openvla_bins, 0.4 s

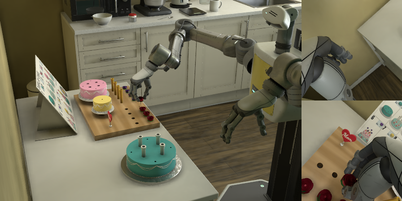R -49 -14 1853, 0 89 45, -92 18 -34, 21, tips 15 30 134, 26 67 135, 7 69 135, -11 46 60. L 278 97 1145, 0 89 45, 97 -10 21, 104, tips 9 10 133, 25 -112 135, 6 -113 135, -11 -113 131. Base. Camera 947, -1 -89 -45

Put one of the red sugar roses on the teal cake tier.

137 156 59 128 128 128 16 128 128 129 128 128 129 128 128 128 128 128 128 128 128 128 128 128 128 255 128 128 128 128 128 128 128 128 128 128 128 128 128 128 128
